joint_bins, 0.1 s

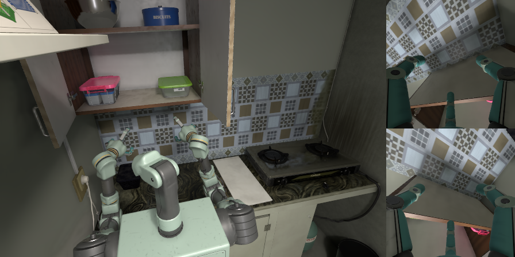R joints 59 4 -13 125 47 -118 -34, 619 -136 1404, 98 16 -8, -16 99 5, 110, tips 0 -63 146, 54 31 147, -54 32 146. L joints 53 5 -2 122 52 -107 -52, 639 174 1368, 97 -24 -9, 24 97 -2, 109, tips 0 63 147, 54 -31 146, -54 -31 146. Torso joints 488. Base. Camera -356 5 1864, 88 -19 -43, -23 -97 -4

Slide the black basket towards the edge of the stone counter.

125 130 128 128 127 131 127 198 128 128 128 128 128 128 128 128 128 128 128 128 128 128 128 128 197 128 128 128 128 128 128 128 128 128 128 128 128 128
